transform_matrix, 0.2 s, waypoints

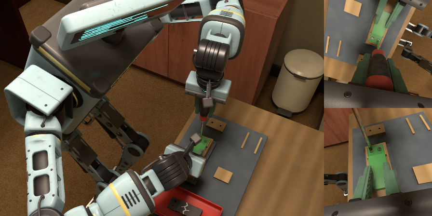R 465 -88 931, 2 79 -61, 100 -1 2, 20. L 456 -27 1051, 0 0 -100, -99 -14 0, 29. Base. Camera 652 -632 1821, -31 56 -77, 88 48 0
right matrix: -0.007 1.000 0.017 0.465 0.609 -0.009 0.793 -0.088 0.793 0.016 -0.609 0.931; gripper: 0.020
left matrix: 0.139 -0.990 -0.002 0.456 -0.990 -0.139 -0.002 -0.027 0.001 0.002 -1.000 1.051; gripper: 0.029
base: 0.000 0.000 0.000

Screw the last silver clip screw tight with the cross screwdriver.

right matrix: -0.006 1.000 0.015 0.465 0.612 -0.008 0.790 -0.088 0.790 0.014 -0.612 0.929
left matrix: -0.383 -0.924 -0.002 0.457 -0.924 0.383 0.000 -0.028 0.001 0.002 -1.000 1.047; gripper: 0.000
